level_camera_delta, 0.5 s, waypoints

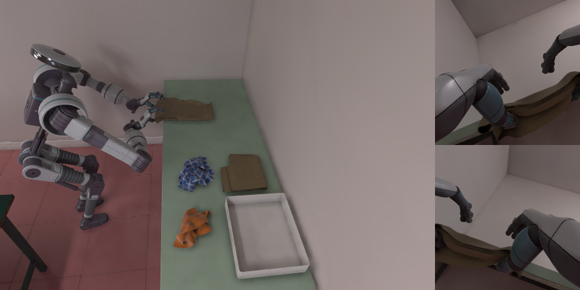R -350 1353 1735, 86 23 45, 24 -97 3, 74, tips 22 8 154, 29 103 155, 6 103 155. L -373 1354 1894, 96 25 -10, -25 97 -4, 71, tips 22 -10 154, 30 -102 155, 6 -102 155. Base. Camera 1371, 4 69 73, 100 -6 0

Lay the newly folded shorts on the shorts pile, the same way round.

R493494500500500500484t500508499i500493500m500494500 L493494499500500500485t500492500i500508500m500508500 B500500500
